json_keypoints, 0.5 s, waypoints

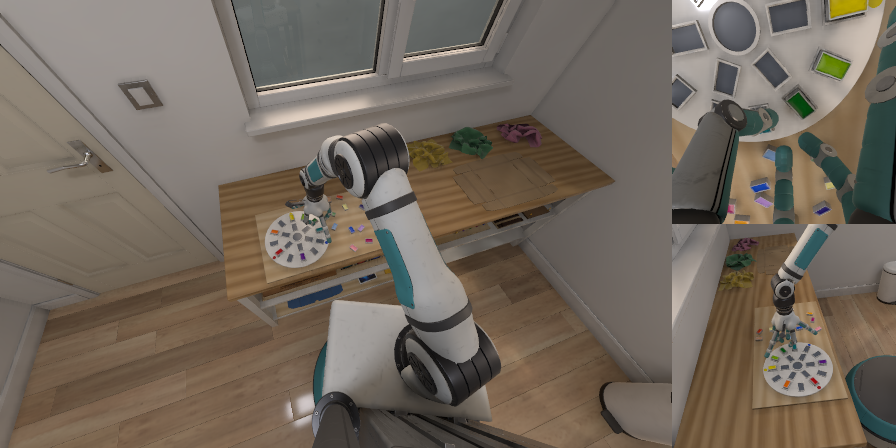R 548 319 67, 0 0 -100, 75 -66 0, 29, tips 0 -22 146, 111 -36 131, 14 18 147, -13 18 147, -112 -36 130. Camera 12 195 886, 54 5 -84, 9 -100 0
{"arm": {"points": [548.0, 318.6, 187.5, 529.6, 335.2, 67.5, 566.5, 303.1, 67.4], "thumb": [0.0, -22.5, 146.5], "index": [111.0, -36.3, 130.8], "middle": [13.7, 18.2, 147.0], "ring": [-13.1, 17.9, 146.7], "little": [-111.9, -36.5, 129.9]}}

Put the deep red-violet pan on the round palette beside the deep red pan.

{"arm": {"points": [505.5, 137.2, 181.9, 481.0, 140.3, 61.8, 530.5, 135.1, 61.9], "index": [113.2, -36.4, 128.7], "middle": [13.3, 18.8, 146.8], "ring": [-13.9, 18.6, 146.8], "little": [-112.1, -36.9, 129.7]}}
